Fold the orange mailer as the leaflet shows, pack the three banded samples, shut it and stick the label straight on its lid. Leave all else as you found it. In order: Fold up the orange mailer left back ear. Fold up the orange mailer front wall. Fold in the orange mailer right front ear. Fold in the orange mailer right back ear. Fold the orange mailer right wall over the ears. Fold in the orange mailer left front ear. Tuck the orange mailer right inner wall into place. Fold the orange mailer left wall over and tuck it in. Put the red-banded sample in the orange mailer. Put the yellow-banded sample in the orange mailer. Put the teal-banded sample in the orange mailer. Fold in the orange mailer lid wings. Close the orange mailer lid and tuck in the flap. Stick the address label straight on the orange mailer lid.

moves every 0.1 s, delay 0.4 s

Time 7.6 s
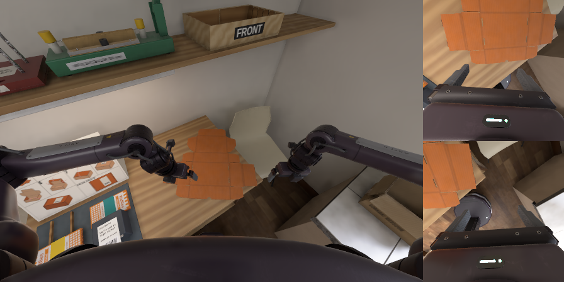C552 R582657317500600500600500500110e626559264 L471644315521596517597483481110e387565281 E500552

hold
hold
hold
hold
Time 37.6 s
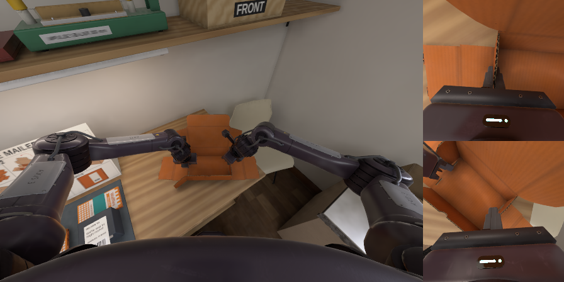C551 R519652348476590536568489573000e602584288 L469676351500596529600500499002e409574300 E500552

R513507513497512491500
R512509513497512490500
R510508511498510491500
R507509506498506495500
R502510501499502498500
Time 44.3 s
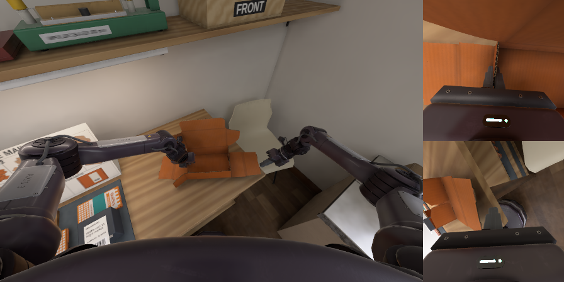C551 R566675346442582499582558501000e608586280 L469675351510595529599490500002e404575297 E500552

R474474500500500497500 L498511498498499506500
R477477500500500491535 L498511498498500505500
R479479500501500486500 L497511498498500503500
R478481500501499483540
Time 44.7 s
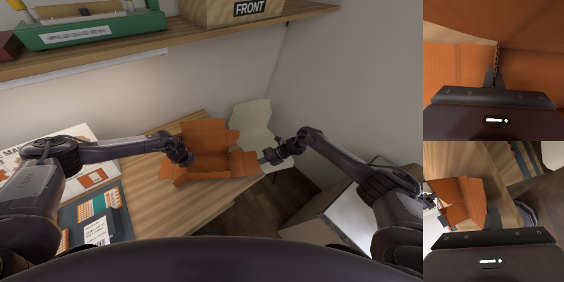C551 R557668347433574499574567501000e609586279 L468675351506595529600494501002e406575298 E500552

R477483500500500482534e491491518
R477484500500500482539e487487524
R476486500500500483500e483483528
R475487501501499484500e480480529
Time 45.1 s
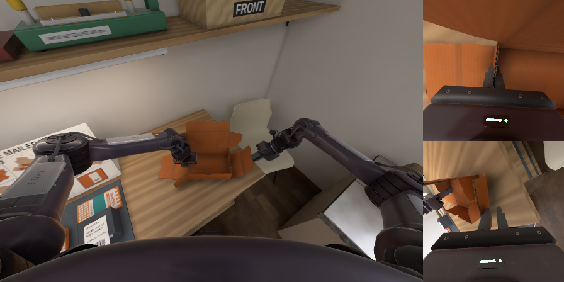C551 R549657347445584500584555501029e610583280 L469675352500596529600500501002e409575300 E500552

R472487508508496486500e480479527
R469490514515493489500e482481522
R470499513517492492500e486491514
R473509509517493494504
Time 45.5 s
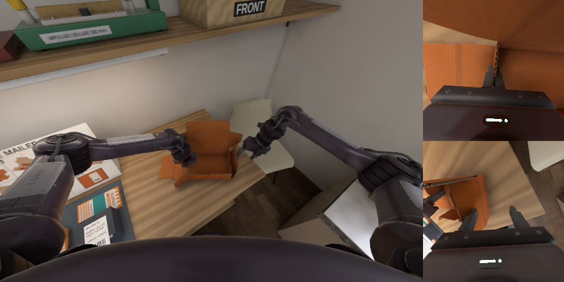C551 R539651346469595500595531501075e604576291 L469676351501596529600499501002e409575300 E500552

R478518507517495496500
R484523505515496496506
R490523503514499496500 L497511498
R494522501513503497489
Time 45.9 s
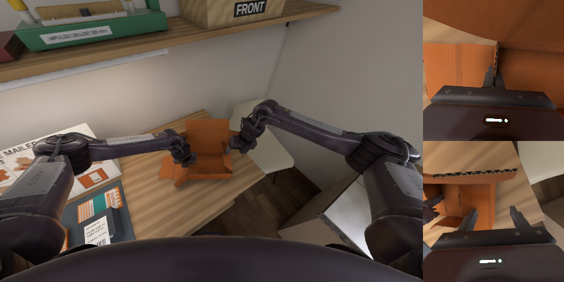C551 R527649351484597518598514515074e598572298 L469676351501596529600499501002e409575300 E500552

R497521499512506498500
R498520498511509498472
R501519498508510499500
R504517498505509500462
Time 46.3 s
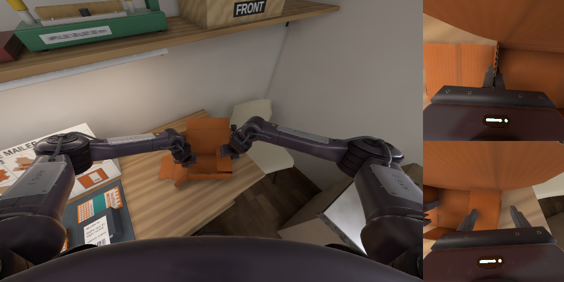C551 R521658353489591540598503520080e596578296 L469676351500596529600500501002e410575300 E500552

R508514499502507500500
R510511499501505500477
R509508499e502499499
R507506499499500500490
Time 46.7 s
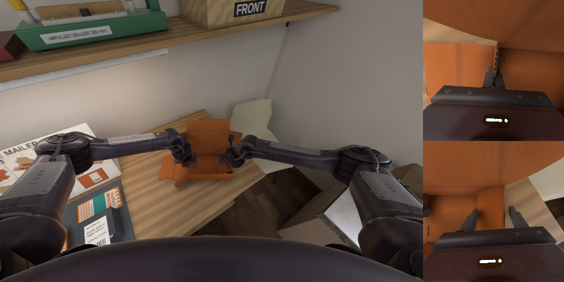C551 R521666352496585553600500507055e595583294 L469676352500596528600500501002e410575300 E500552

R509505500499500499490
R511503500499500499490
R511501500499500499490
R511500500499501498491
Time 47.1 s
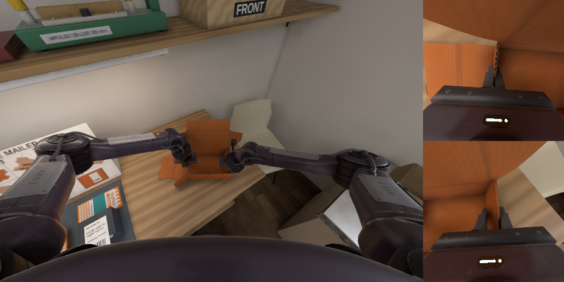C551 R523669352499583555600501501024e596583294 L469676352500596529600500501002e410575300 E500552

R510498500499501498491
R509498500
hold
R508499501
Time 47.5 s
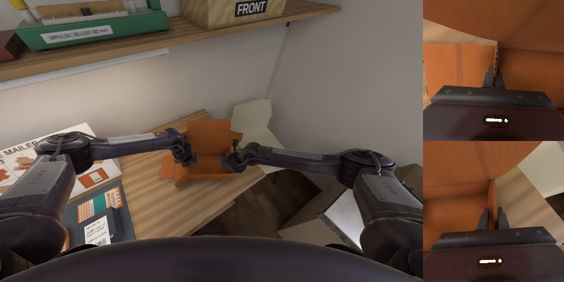C551 R525669352498584555600501502017e598583293 L470675351500596529600500500002e411575300 E500552

hold
R508500501500501498492
hold
R507500501500501499497
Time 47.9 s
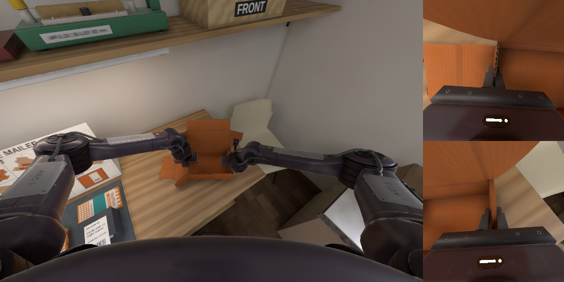C551 R526668352498584554600501502013e598582292 L470675351501596528600499500002e410575300 E500552

hold
R507500500500501499497
hold
hold
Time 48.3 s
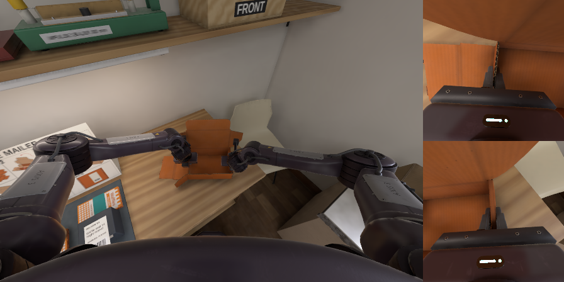C551 R526668352499584554600501502010e598582292 L470675351501596528600499500002e410575300 E500552

R506500501500500499505
hold
R506499501
hold
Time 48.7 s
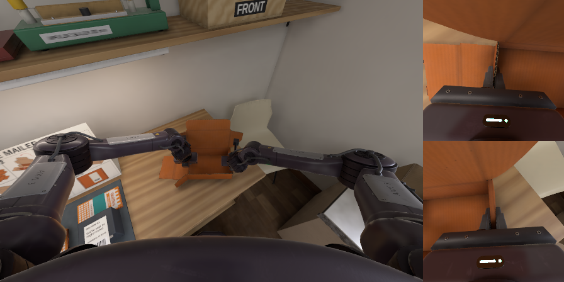C551 R526668352499584554600501501010e598582292 L470675351501596528600499500002e410575300 E500552

hold
R503511500
R501521500
R500522498
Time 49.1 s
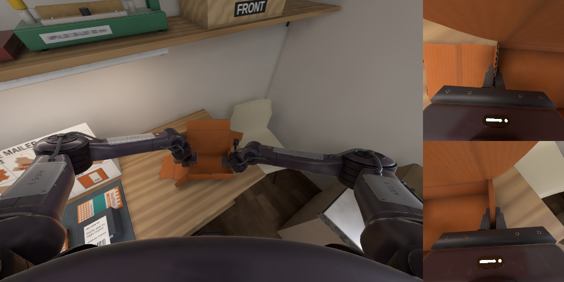C551 R526668352499584554600500502009e598582292 L470675351501596528600499500002e410575300 E500552

R500523497e493505502
R500522497
R500523497498501500525
R501522497499500499500
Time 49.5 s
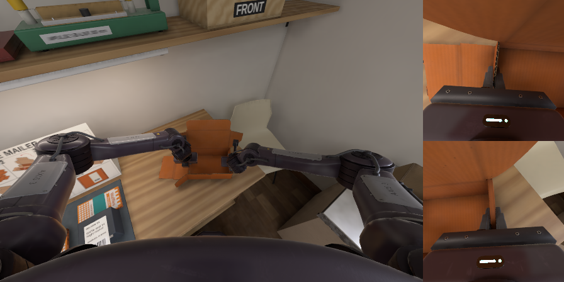C551 R525671353499583556600500502009e596584293 L469676352500596528600500501002e410575301 E500552

R501520497500500498500
R502519498500500496500
R502518499502500495500
R503516499503500493500
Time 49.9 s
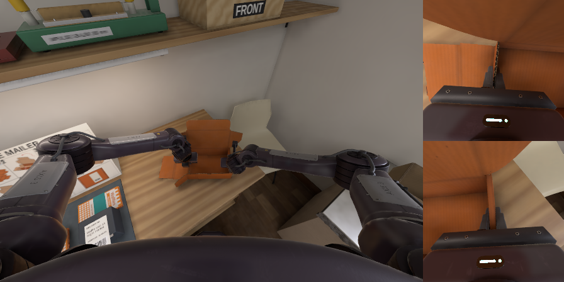C551 R526673354499584554600500501009e595584295 L469676353500596528600500501002e410576302 E500552

R505515500504500490500
hold
hold
hold
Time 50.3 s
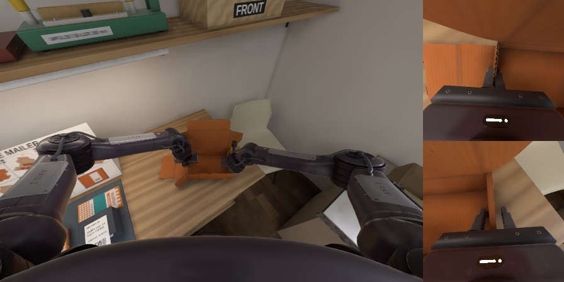C551 R526674353503585552600496502034e593586295 L469676353500596528600500500002e410575302 E500552

hold
R500512500503501501466
R498508501503501504500
R497505502504501506500
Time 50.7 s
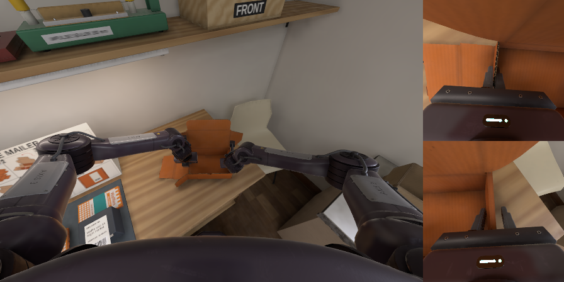C551 R527674353507585552599490502034e592586295 L469676353500596528600500500002e410575301 E500552

R496502502504501506500
R498502502503501503500
hold
hold
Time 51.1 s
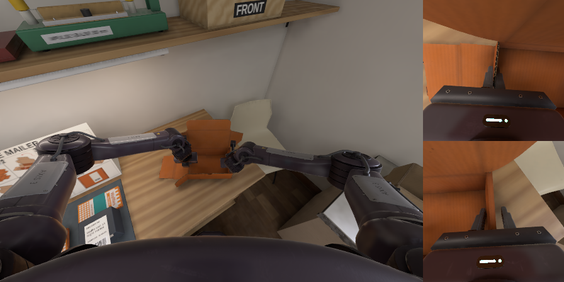C551 R526673353503585552600495502031e595585294 L470676352500596528600500500002e410575301 E500552

hold
hold
R499504501503500500506
R499505501
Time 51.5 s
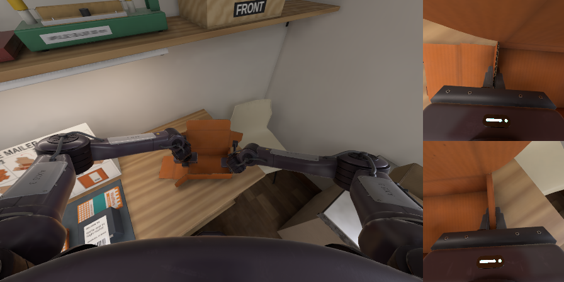C551 R526673352499585552600500501009e596585293 L469676352500596528600500500002e410575300 E500552

R499506501
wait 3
R499509500e497499502
R499513500
R499517499
R499520499502500499525
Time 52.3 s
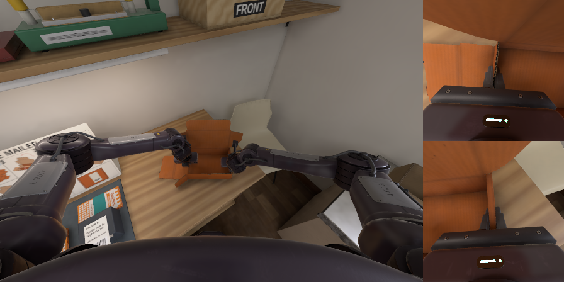C551 R526673352499585553600500501009e596585293 L469676352500596528600500500002e410575301 E500552

R500519498
R501518498502500498500
R501518498502500496500
R502518499502500495500
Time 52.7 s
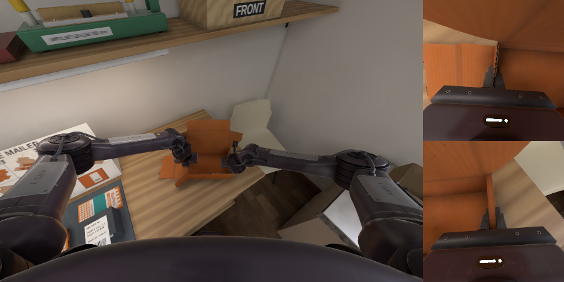C551 R526674353499585553600500501009e595585294 L469676353500596528600500500002e410576302 E500552

R503516499503500492500
R505515500504501490500
R503515500504501493500
hold
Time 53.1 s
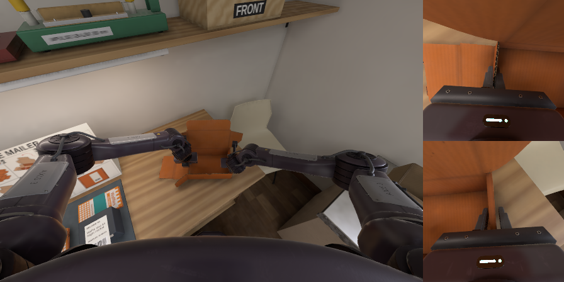C551 R526674353501585552600498502034e594585294 L469676352500596528600500500002e410575301 E500552

hold
R501515499503500497483
R501514499
R501513500504501498500
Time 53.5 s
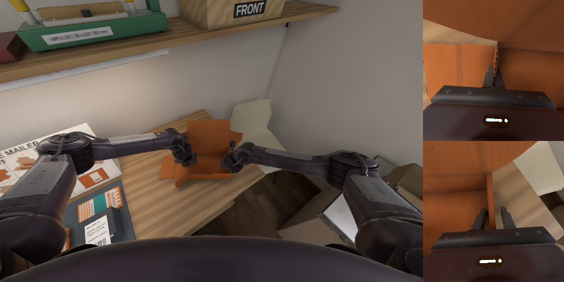C551 R527674353508585552599490502034e592587295 L469676353500596528600500500002e410575301 E500552

R501512500
hold
R503512499
hold
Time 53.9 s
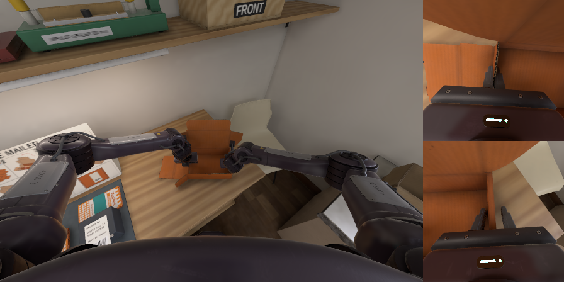C551 R527674353508585552599489502033e592587295 L469676352500596528600500500002e410575301 E500552

R504514499
R505515499
R505517499
hold
